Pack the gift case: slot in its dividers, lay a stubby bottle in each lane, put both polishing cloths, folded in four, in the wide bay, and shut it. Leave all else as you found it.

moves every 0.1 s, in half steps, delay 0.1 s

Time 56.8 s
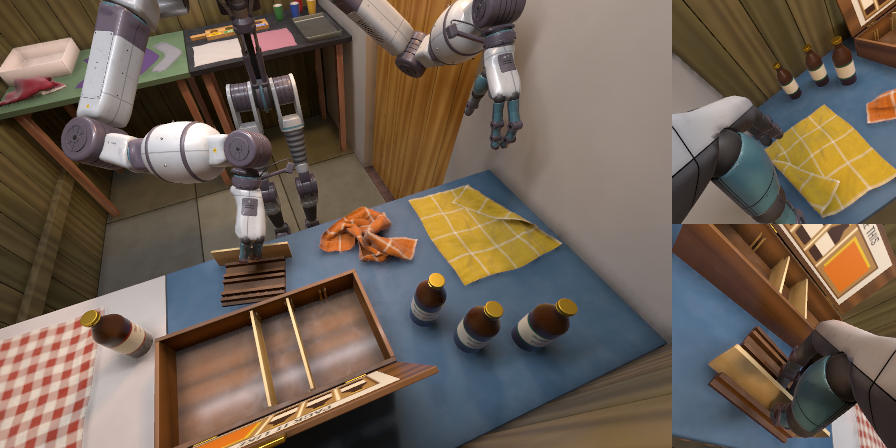C552 R435659361468594496513500401017t521538653i530575654m505576654e337614417 L586616420500600501477499597119t521513652i530370654m506370654e563624537

Rt500504500i500496500m500495500
R500500500t500505500i500496500m500495500
Rt500505500i500496500m500495500
Rt500505500i500496500m500495500
Rt499500500i500495500m500499500
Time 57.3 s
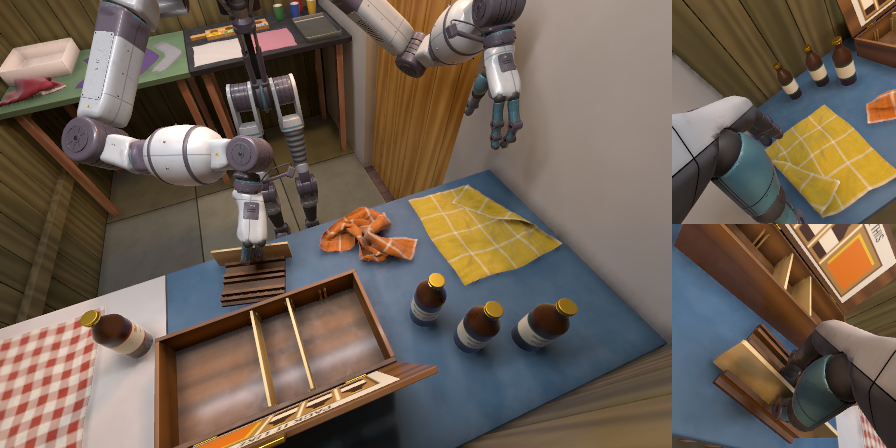C552 R435662361468595496513500401004t522545653i530570655m505569655e337615417 L586616420500600501477499597119t521513652i530370654m506370654e563624537

Rt500504498i500498499m501499499
Rt501510497i499496498m501497498
Rt502517494i499493496m501496497
Ri499492497m500495498
Ri500491497
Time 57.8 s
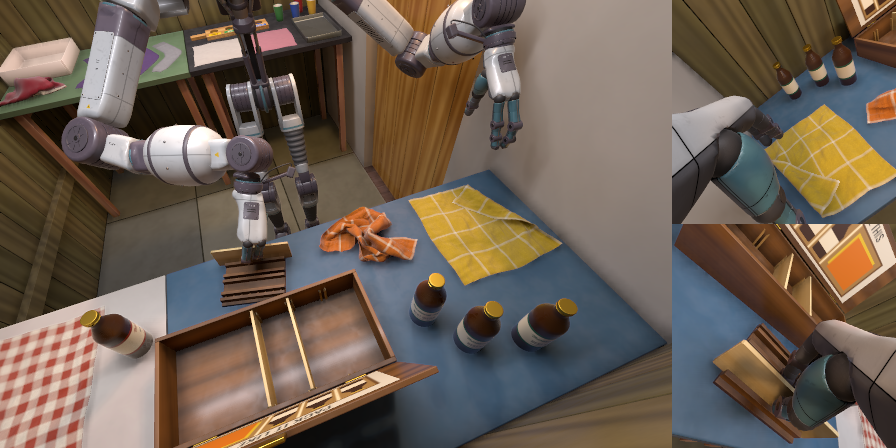C552 R435662361468595496513500401001t522546653i530568654m506568654e337615417 L586616420500600501477499597119t521513652i530370654m506370654e563624537

Rm500494498
R500496500
R500482500
R500464500
R500438500
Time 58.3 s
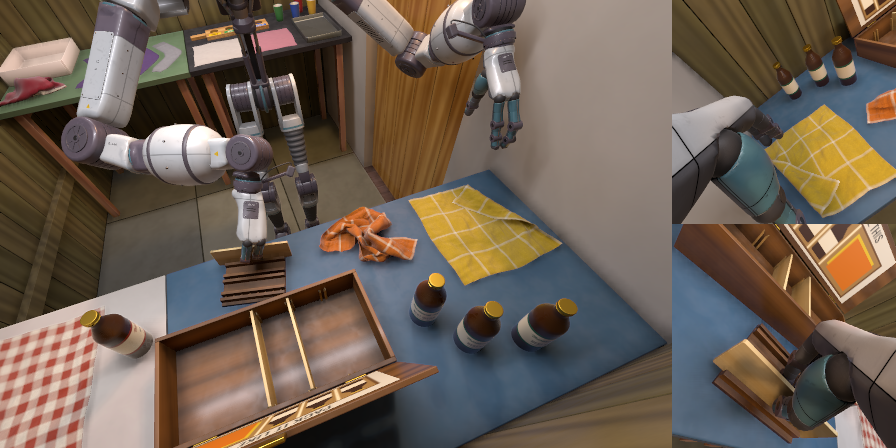C552 R435660361468595496513500401001t522547653i530568654m506568655e337614417 L586616420500600501477499597119t521513652i530370654m506370654e563624537

R501418498
R502404497500498500500e504462472
R507404495502494501500e506458469
R519422483499482502500e507460472
R533454475499470502500
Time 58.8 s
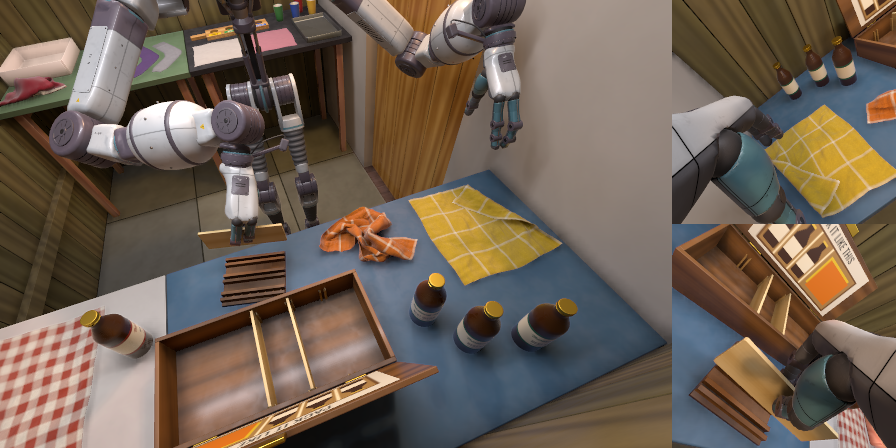C552 R436639360468595495515500401001t522547653i530568654m506568655e338607412 L586616420500600501477499597119t521513652i530370654m506370654e563624537

R536480468499464502500
R537492466500464500500
R536500468498464499500
R536502468498462499500
R536502468498462499500e496482491
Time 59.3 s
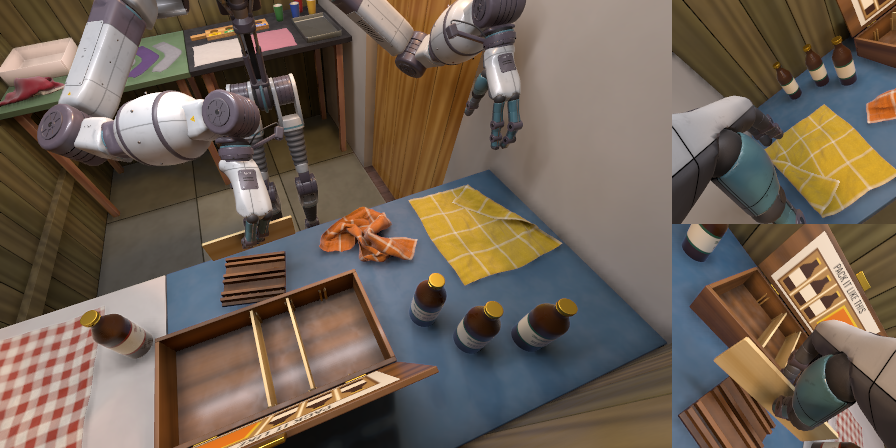C552 R445632352470594484544499410001t522547653i530568654m506568655e339600407 L586616420500600501477499597119t521513652i530370654m506370654e563624537

R536500468497464498500e496480491
R536502468497464498500
R536502468498462499500
R536502465498462499500
R536502465498464499500
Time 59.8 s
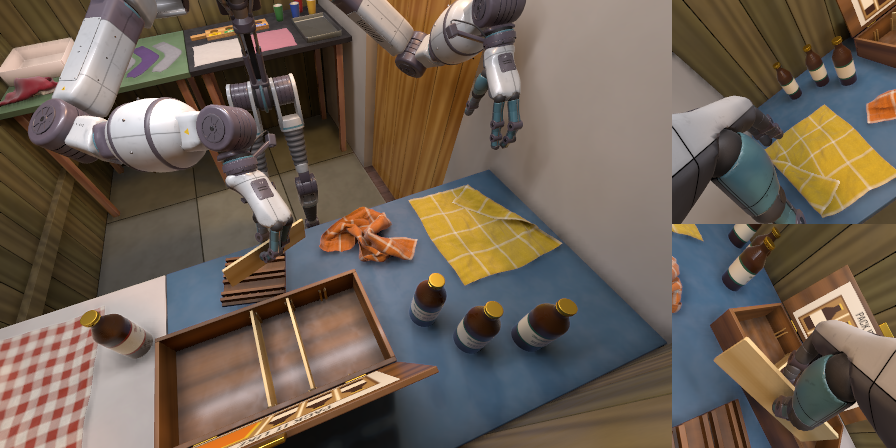C552 R456632343476593473572499431001t522547653i530568654m506568655e339596405 L586616420500600501477499597119t521513652i530370654m506370654e563624537

R536504468498464499500
R536502468498462499500
R535502467498462499500
R536502465498464499500
R536502465498464499500e520476484
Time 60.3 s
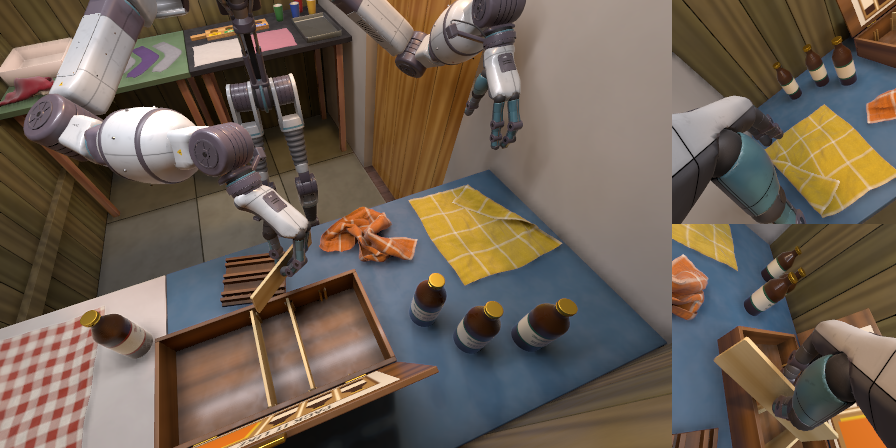C552 R466633333486593466591499459001t522547653i530568654m506568655e343592402 L586616420500600501477499597119t521513652i530370654m506370654e563624537

R536502465498464499500
R536500465498464499500
R536500465498464499500
R536500465498464499500
R534502464497464501500
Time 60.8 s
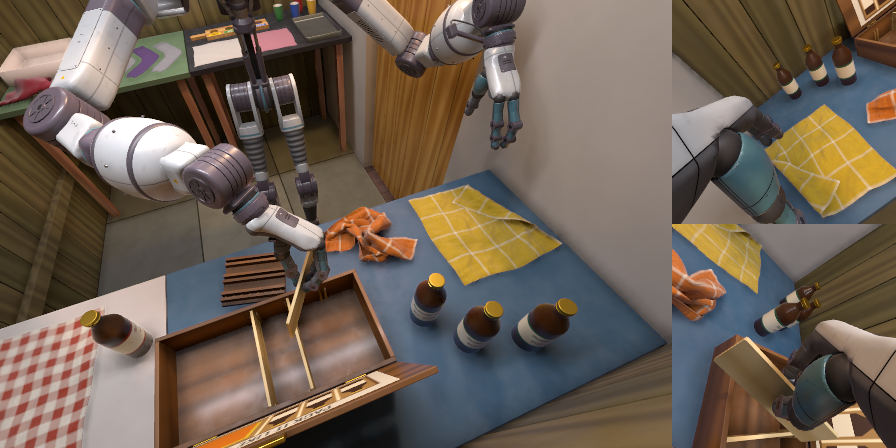C552 R476633324498592462600499492001t522547653i530568654m506568655e352586397 L586616420500600501477499597119t521513652i530370654m506370654e563624537

R536502465497464501500
R536502465497464501500
R533506466497464501500
R531510469497468501500
R524516477497476501500
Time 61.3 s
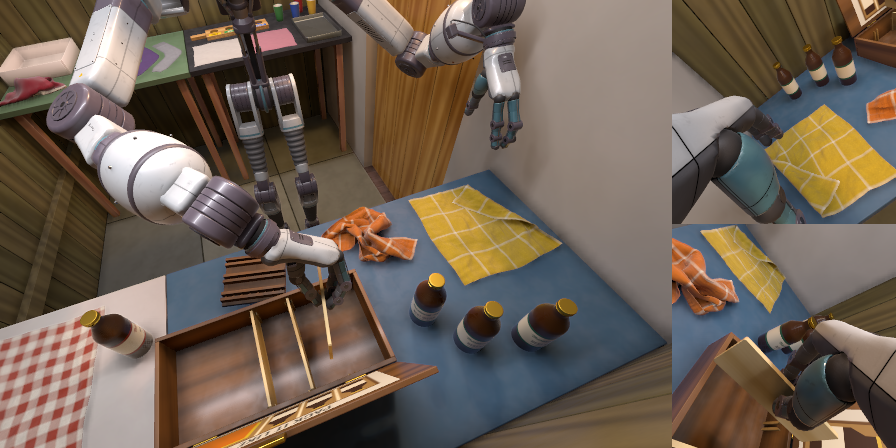C552 R486634314511592462597499526001t522547653i530568654m506568655e368584395 L586616420500600501477499597119t521513652i530370654m506370654e563624537

R515518485497486501500
R506512494498494499500
R501502498
hold
hold
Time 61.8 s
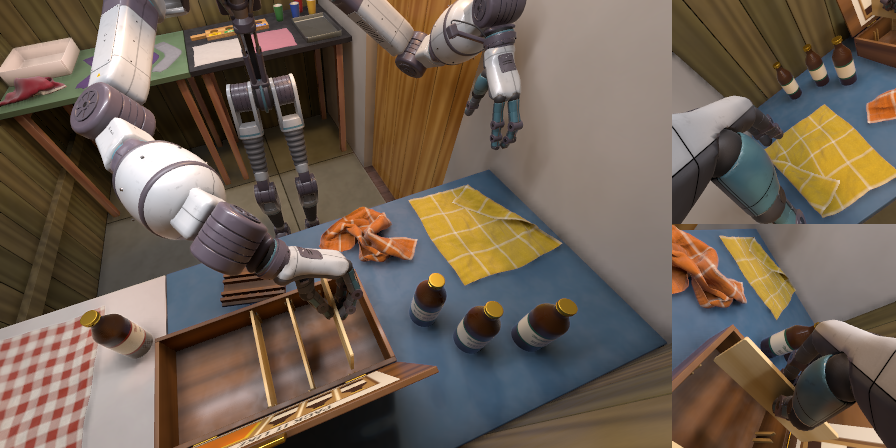C552 R490637311516591462593499538001t522547653i530568654m506568655e378584395 L586616420500600501477499597119t521513652i530370654m506370654e563624537

R498514499500498500500t501513496i499490496
R499526497499496497500e503508502
R498532499500496496500
R498526499
R498516503501498498500
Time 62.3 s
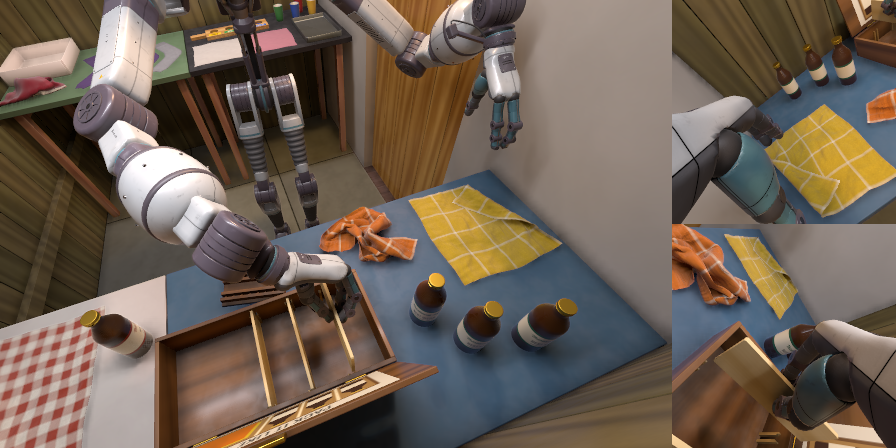C552 R490642311518591463592498540001t522546653i530568654m506567654e378586396 L586616420500600501477499597119t521513652i530370654m506370654e563624537

R497508505503498499500
R499506502506500501500
R501510498508500502500
R504510497507500504500
R501512494507500504500
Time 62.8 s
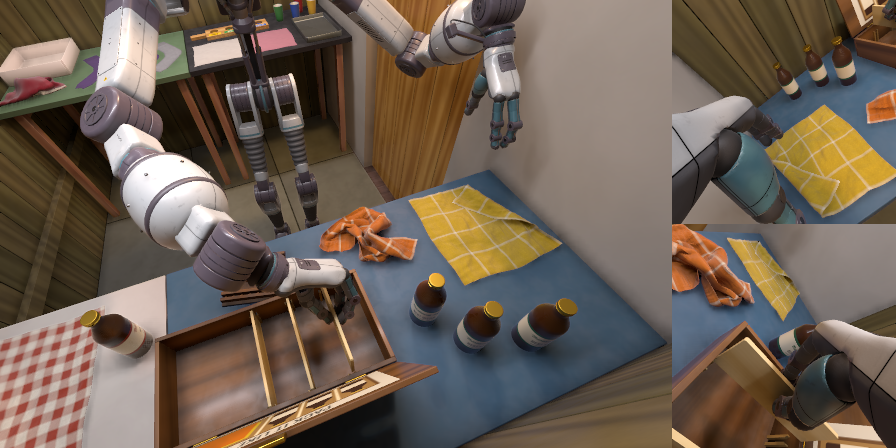C552 R489645311519592467591496541001t522546653i530568654m506567654e381587396 L586616420500600501477499597119t521513652i530370654m506370654e563624537

R500512496505500503500
R501512498503500502500
R500508500
hold
R500500500
